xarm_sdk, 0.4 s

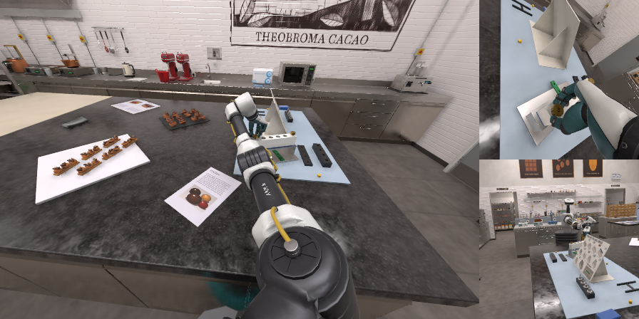R 383 -788 169, 1 0 -100, -23 -97 0, 23, tips 16 29 124, 24 66 126, 6 67 126, -10 40 59, -22 40 53. Base. Head -58 34. Camera 58 -82 563, 41 -70 -58, -85 -53 3
arm.set_servo_cartesian([383.5, -787.6, 169.2, 179.9, -0.4, -13.6])
arm.set_gripper_position(204)
arm.move_thumb(15.6, 28.8, 124.2)
arm.move_index(24.4, 66.5, 125.8)
arm.move_middle(6.0, 67.2, 125.8)
arm.move_ring(-9.7, 39.9, 59.0)
arm.move_little(-21.7, 39.6, 52.7)
base.move(0.0, 0.0, 0.0)
head.move(-58.2, 34.3)

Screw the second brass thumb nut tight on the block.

arm.set_servo_cartesian([381.0, -788.5, 168.6, 180.0, -0.2, 19.7])
arm.set_gripper_position(260)
arm.move_thumb(15.5, 24.3, 124.1)
arm.move_index(24.3, 68.2, 125.6)
arm.move_middle(6.0, 69.0, 125.7)
arm.move_ring(-9.8, 39.9, 59.5)
arm.move_little(-21.5, 39.4, 53.0)
base.move(0.1, 0.2, 0.0)
